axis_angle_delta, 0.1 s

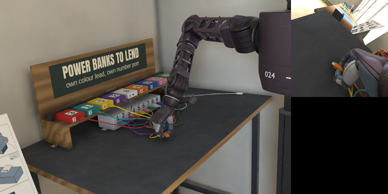R 286 -352 852, 0 0 -100, 99 13 0, 2, tips 14 28 90, 15 47 91, 5 37 53, -8 34 48, -18 34 43. Base. Camera 852 535 1322, -47 -83 -29, -85 51 -9

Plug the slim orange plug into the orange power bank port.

position: -0.8 1.5 1.5; rotation: -0.30 0.27 -0.91 1.1; gripper: 0.0; thumb: 0.1 0.8 -0.4; index: 0.2 -0.9 -0.5; middle: 0.0 0.1 0.0; ring: -0.1 0.1 -0.1; little: 0.0 0.1 0.0
